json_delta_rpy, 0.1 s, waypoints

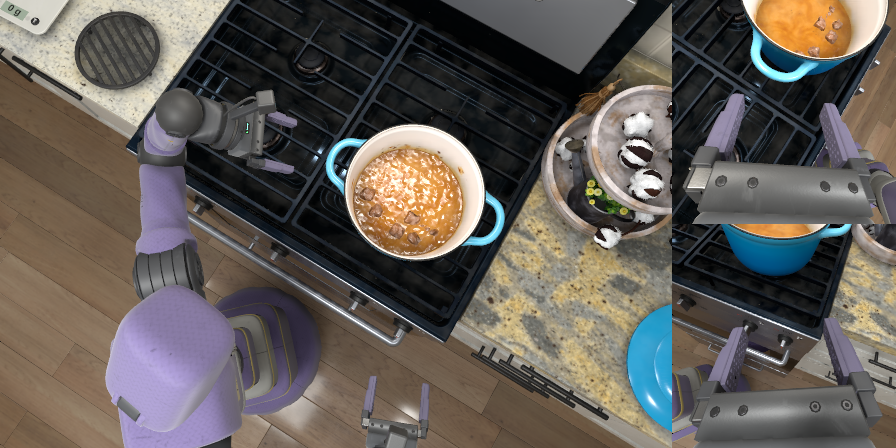R 354 -86 217, 40 82 -42, 92 -34 21, 68. L 273 323 238, 75 -22 -62, -28 -96 0, 68. Camera 284 36 999, 5 18 -98, 97 -23 0

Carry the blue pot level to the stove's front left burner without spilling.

{"right": {"position": {"x": 64.0, "y": 26.5, "z": -21.0}, "rotation": {"roll": 11.6, "pitch": 20.5, "yaw": -5.8}, "grip": 0.58}, "left": {"position": {"x": 26.0, "y": -14.5, "z": -0.4}, "rotation": {"roll": -3.1, "pitch": 12.6, "yaw": 15.4}, "grip": 0.48}}
